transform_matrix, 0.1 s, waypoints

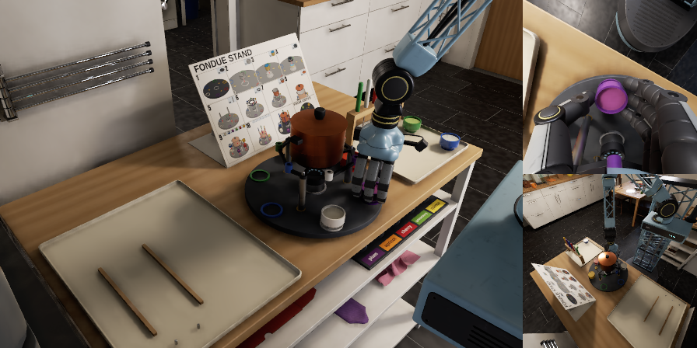R 471 -228 55, -1 3 -100, -32 95 3, 51, tips 0 -36 176, 30 31 178, 0 39 178, -30 31 178. Camera 71 637 727, 55 -61 -57, -74 -67 0
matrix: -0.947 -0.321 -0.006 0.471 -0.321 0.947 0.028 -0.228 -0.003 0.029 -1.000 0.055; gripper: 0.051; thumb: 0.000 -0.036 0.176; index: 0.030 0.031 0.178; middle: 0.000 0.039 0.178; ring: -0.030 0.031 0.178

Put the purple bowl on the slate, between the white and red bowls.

matrix: -0.947 -0.321 0.000 0.471 -0.321 0.947 0.033 -0.228 -0.011 0.031 -0.999 0.056; gripper: 0.036; thumb: 0.000 -0.030 0.175; middle: 0.000 0.030 0.177
